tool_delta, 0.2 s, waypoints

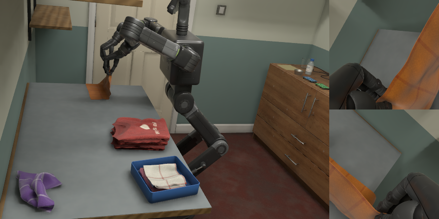R -278 630 2088, 2 100 -5, -90 -1 -43, 0, tips 15 40 126, 22 50 125, 4 48 127, -12 47 121, -27 49 109. L -224 631 1866, -4 98 -18, 98 1 -18, 0, tips 14 -45 124, 23 -54 127, 4 -52 126, -12 -47 121, -27 -49 109. Base. Camera 784, 5 40 92, 99 -13 0

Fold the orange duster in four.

R502487512504501500501t501513495i499493497m501495498r500500500l500501500 L508513510496501501500t503480491i497515494m501507496r500500500l500500500 B500500500
